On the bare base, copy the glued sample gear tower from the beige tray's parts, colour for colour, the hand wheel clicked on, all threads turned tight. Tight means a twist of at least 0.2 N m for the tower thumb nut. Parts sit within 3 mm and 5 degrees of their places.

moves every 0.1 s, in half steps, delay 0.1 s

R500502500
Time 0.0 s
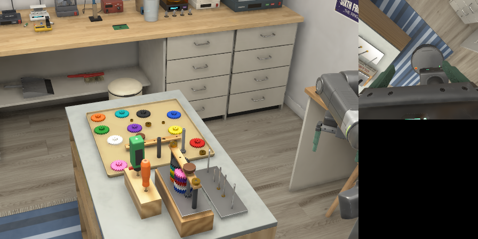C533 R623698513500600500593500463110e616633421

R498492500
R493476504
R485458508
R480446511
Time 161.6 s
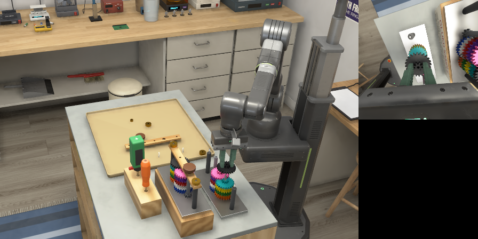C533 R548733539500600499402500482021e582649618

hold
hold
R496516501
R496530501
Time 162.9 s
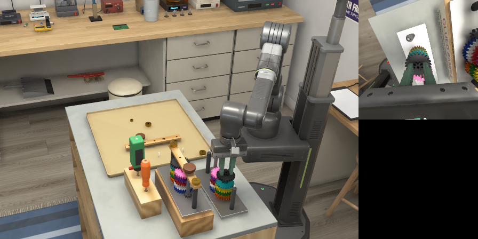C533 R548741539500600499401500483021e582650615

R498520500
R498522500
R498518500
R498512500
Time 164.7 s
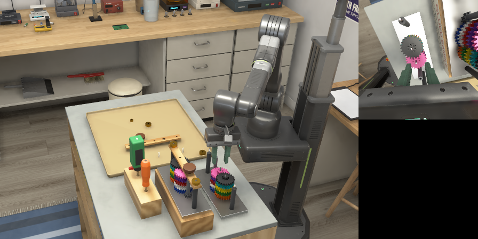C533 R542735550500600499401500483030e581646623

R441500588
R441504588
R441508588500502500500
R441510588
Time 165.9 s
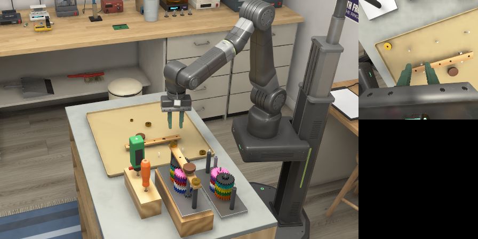C533 R502741608500600499401500486030e568641645

R433526580
R432526578502502500500
R430528577
R428532575
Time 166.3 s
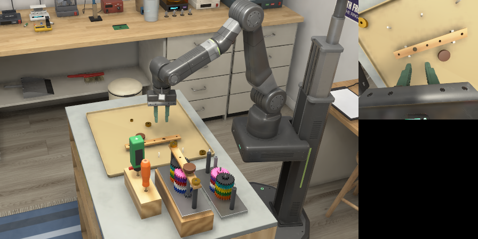C533 R488746626501600499401500487030e558644648

R427532573
R427534571500502502500
R426536569
R427538563
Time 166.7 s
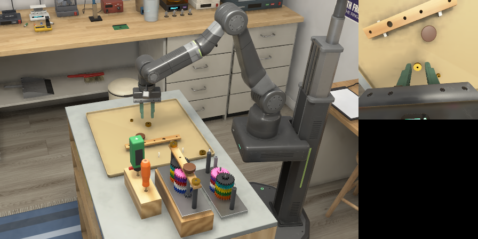C533 R473753642501600500401500488030e545650652

R429536556
R444530542500502500500
R461522528
R479512513
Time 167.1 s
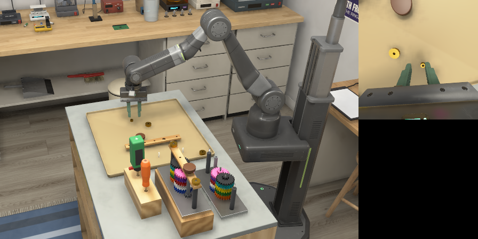C533 R459760654501600499401501488030e532658656

hold
hold
hold
hold
hold
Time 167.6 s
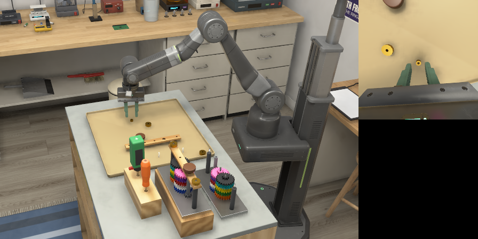C533 R456762656500600500401500489030e530660656

R494502499
hold
R496504499
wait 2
R498514500
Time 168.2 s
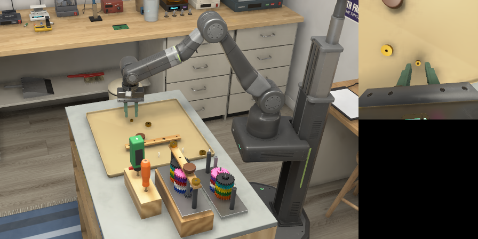C533 R456762656500600500401500489030e530660656

R498528500
R496530501
R496522499
R496512499
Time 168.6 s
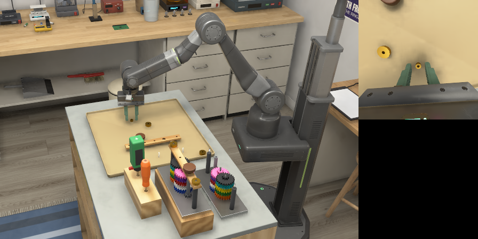C533 R456767656500600500401500489030e528661656

hold
hold
R498504500500500500470
hold
R496502499
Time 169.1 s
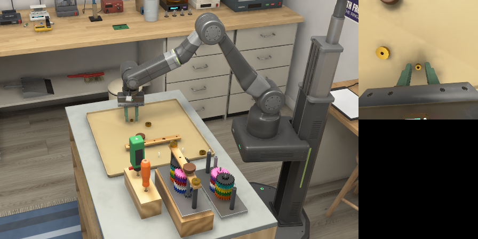C533 R456767656500600500401500489030e528662656

hold
hold
hold
R496500501
R498484499
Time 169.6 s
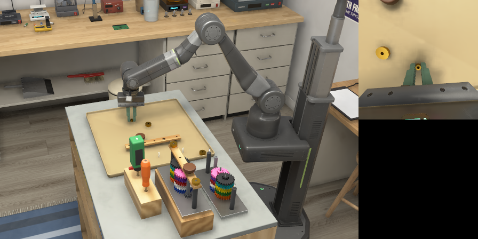C533 R456767656500600500401500489012e528662656

R502466493
R518456473
R535454450
R550458433
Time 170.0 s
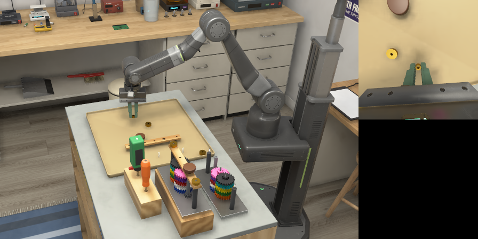C533 R460759652500600500401500489012e532658655

R558462424
R559468422
R559470422
R559474422
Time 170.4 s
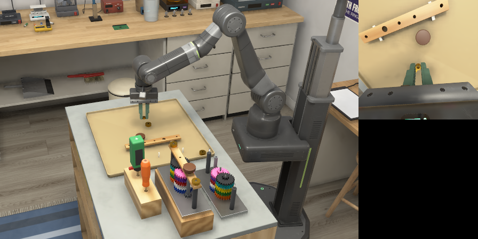C533 R473751635500600500401500489012e545650650

R561476421
R561476420
R561478420
R561480420
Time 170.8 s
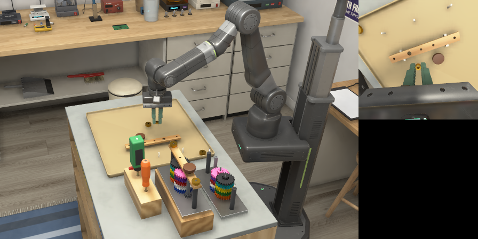C533 R487745618500600500401500489012e556645646

R563480419
R563480419
R563482419
R561484420
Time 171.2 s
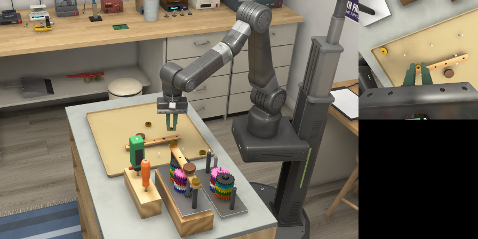C533 R502740600500600500401500489012e566643642

R561484420
R563484419
R563484419
R563488419
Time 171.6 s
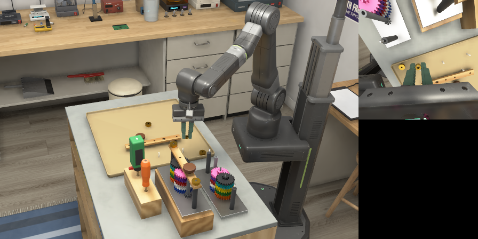C533 R517736582500600500401500489012e573642638

R563490419
R565490419
R565490419
R561496421
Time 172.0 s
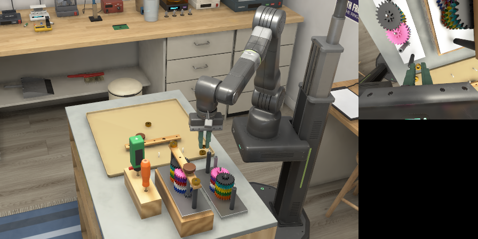C533 R532733564500600500401500489012e578643632

R556502427
R542508445
R527514465
R510510483
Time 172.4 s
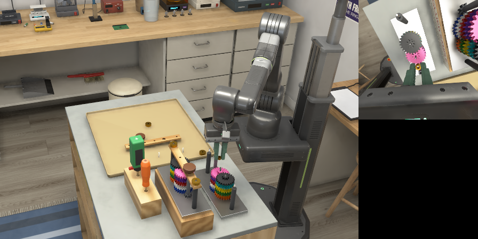C533 R543734550500600500401500489012e581646624

hold
R498502500
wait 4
R498502500
hold
hold
R498516500
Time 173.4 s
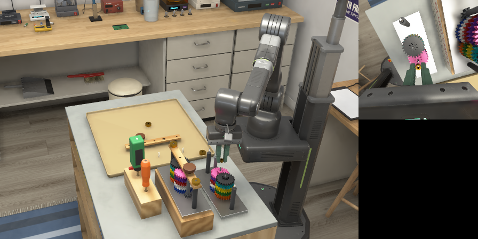C533 R544735548500600499401500489012e582646623

R498530500
R498532500
R498524500
R498520500
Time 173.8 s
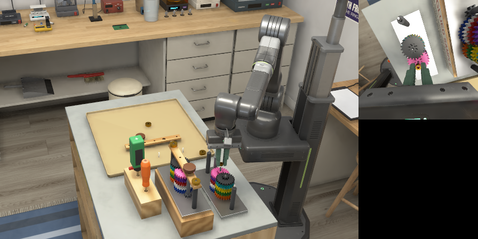C533 R544739548500600500401500489012e581647621

R496516501
R496510501
hold
hold
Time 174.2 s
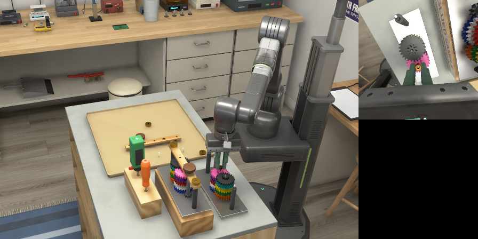C533 R544742548500600499401500489012e581648620

R498510500
R498518500
R498514500
R498506500
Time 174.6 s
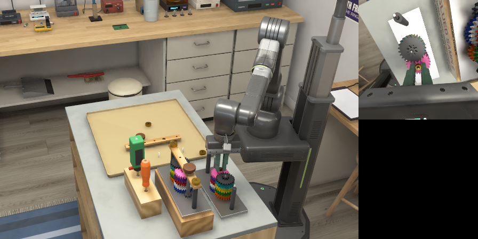C533 R544745549500600500401500489012e581648620

hold
hold
R498502500500500500530
hold
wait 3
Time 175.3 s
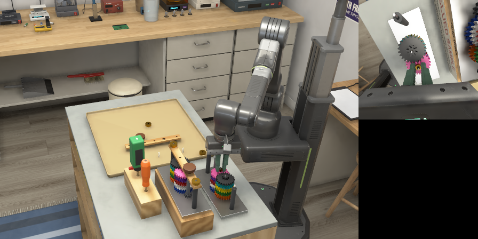C533 R544745549500600499401500489012e581648620

hold
hold
hold
R496492501
R496474501500504500500
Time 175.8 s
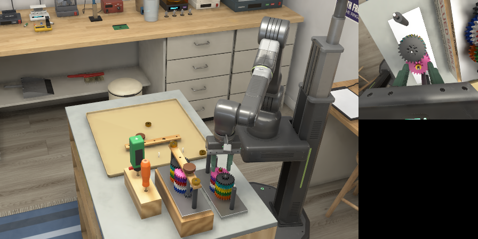C533 R544745549500600499401500489042e581648620

R488458509500512500500
R472452527500522500500
R454462546500530500500
R441482562500536500500
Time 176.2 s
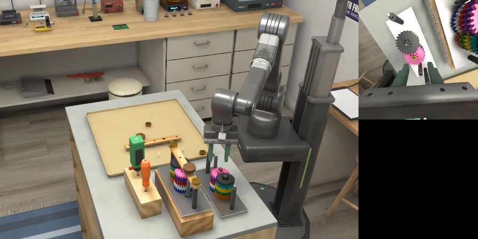C533 R540735553500600499400500501042e581646624

R434500567502536500500
R432512568502536500500
R434518567500536500500
R436522567500536500500
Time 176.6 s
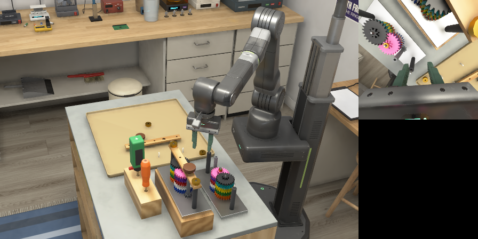C533 R526735567500600500404500529042e577644631

R436526567500538500500
R436530567502538500500
R436530567502536500500
R435532565500536500500
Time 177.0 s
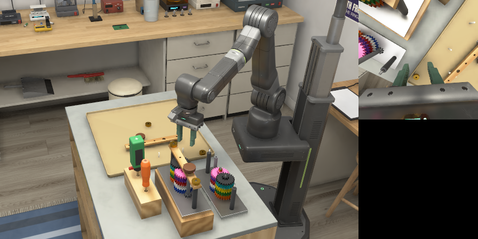C533 R513741582500600500416500555042e571644634

R435534565500536500500
R437536564502536500500
R437536564502536501500
R437536563500536502500
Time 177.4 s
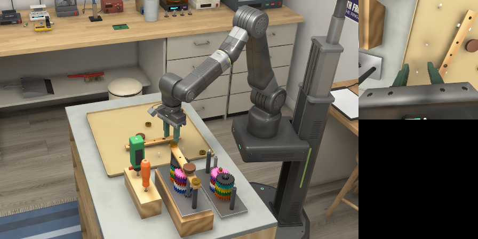C533 R499748597501600500435501576042e562646636

R439538562500536500500
R440538560500536500500
R451532551500530500500
R462524538500520502500
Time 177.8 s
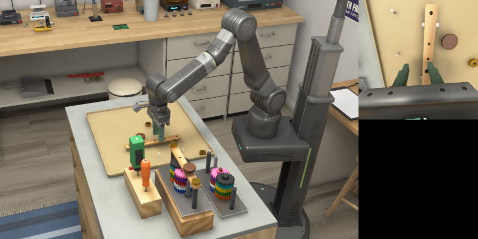C533 R486756610501600500457501590042e553649638

R477516522502512501500
R488506509
R494502501500502500500
hold
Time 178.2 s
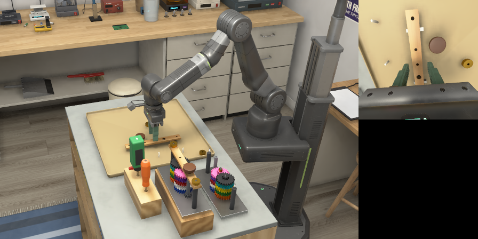C533 R482759614500600500465500594042e548651639

hold
R498520499
R497536497
R497538497
R498530499
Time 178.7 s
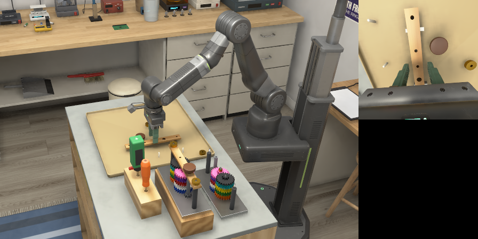C533 R482762614500600500465500594042e547653638

R498518499
R498508499
hold
hold
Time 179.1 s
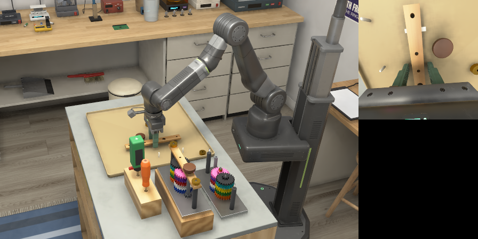C533 R483766614500600500465500594042e545654637

R496502501500498500460
R496502501500498500460
R496502501500500500460
hold
hold
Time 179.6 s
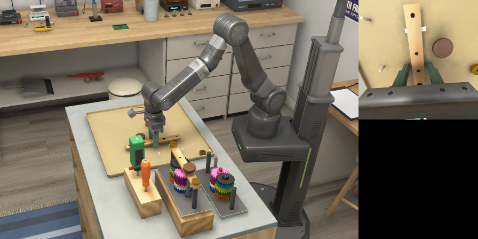C533 R483766614500600500464500593042e545654637

R498502499500500500474
R498498499
R496484501
R496468501
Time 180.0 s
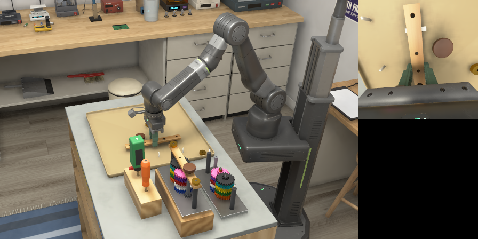C533 R483766614500600500464500593025e546654637

R503458497500492498500
R511456495500484498500
R528454489500476500500
R545454483500470500500
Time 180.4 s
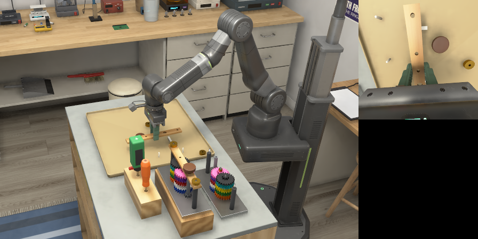C533 R484757613500600500459500591025e550650639

R556456478500466500500
R561462473500466498500
R563468470501466498500
R562470469500466500500
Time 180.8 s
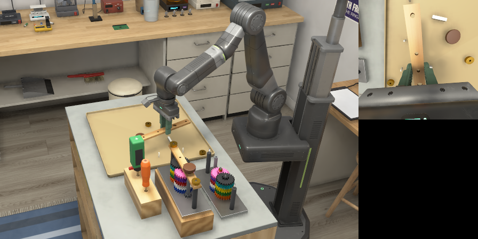C533 R497747608500600500438500578025e562644642

R563472464500464500500
R563474462500464498500
R562478458500466498500
R562480456500466498500
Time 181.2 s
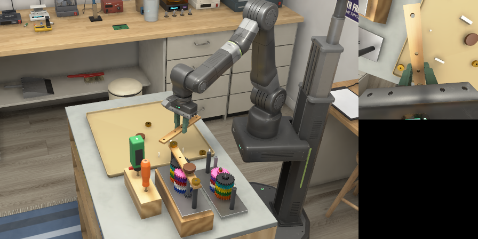C533 R511741601499600500419499558025e572640644

R561482454500466498500
R558484451500466498500
R555486446500466500500
R552488442500464500500
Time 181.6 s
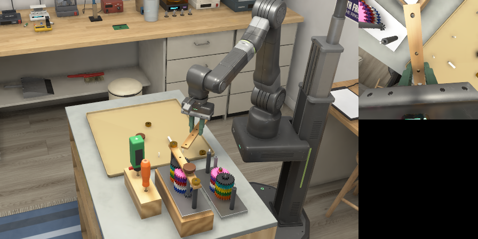C533 R525736590500600500406500535025e580638645

R547490439500464498500
R544494436500466498500
R539498433498466499500
R535500430498466500500
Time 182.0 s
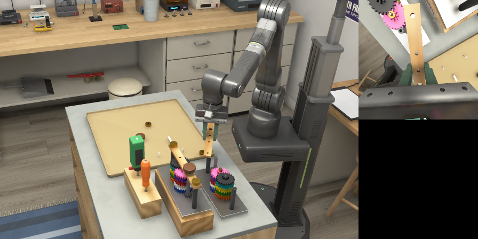C533 R537734577500600501400500509025e583639641

R527502426500466500500
R521504423500466498500
R511508425500466498500
R504510431498468500500
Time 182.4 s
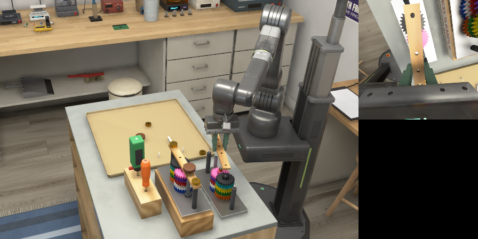C533 R544734561500600500402500483025e583642631

R501510444498476500500
R497508464500484500500
R496504482
R497502495
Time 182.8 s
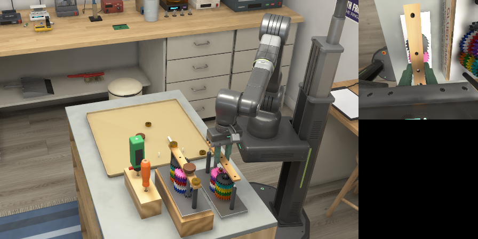C533 R545736548500600500407500464025e582646622

hold
hold
R498512500
R498522500
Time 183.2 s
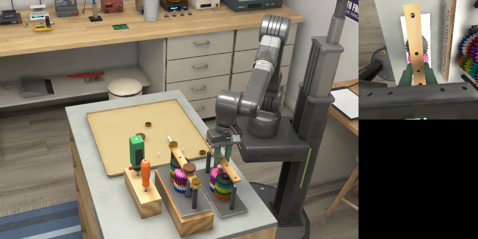C533 R545736548500600500407500464025e582647622

R498522500
R498516499
R498516500
R498516500
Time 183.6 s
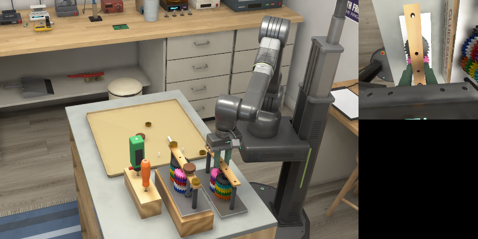C533 R545740547500600500407500464025e581647620

hold
hold
hold
R496510501
R496518501
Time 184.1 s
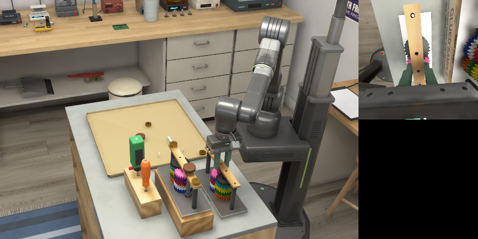C533 R545741548500600500407500464025e581648620

R498518500
R498514500
R498510500
hold
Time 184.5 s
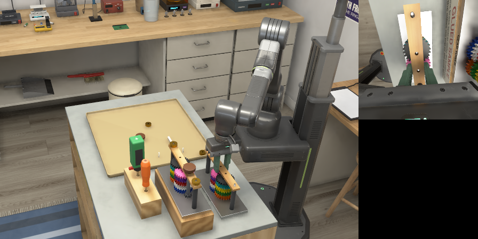C533 R545744548500600500407500464025e581648619

hold
R498504500500500500529
hold
hold
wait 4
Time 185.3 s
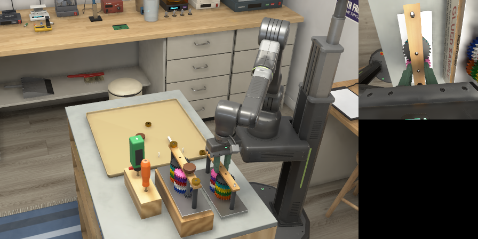C533 R545745548500600500407500464025e581648619

hold
hold
R496500501
R496490501
R498470500
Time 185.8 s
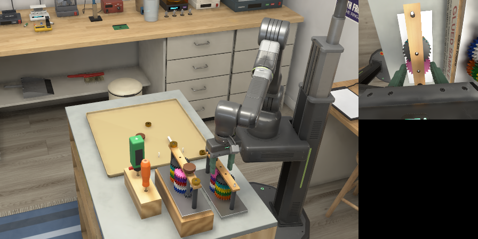C533 R545745548500600500407500464054e581648619

R495456505500502498500
R487452513500508498500
R473462531500518500500
R454478556500526500500
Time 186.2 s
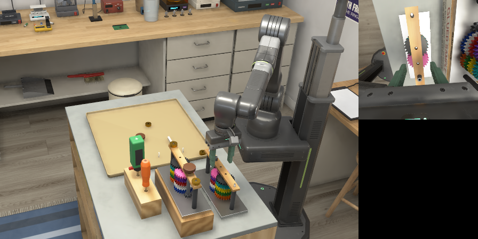C533 R544736549500600500406500466054e581646622

R440496576500532500500
R433508582500534500500
R433514582502534500500
R431520580502536500500
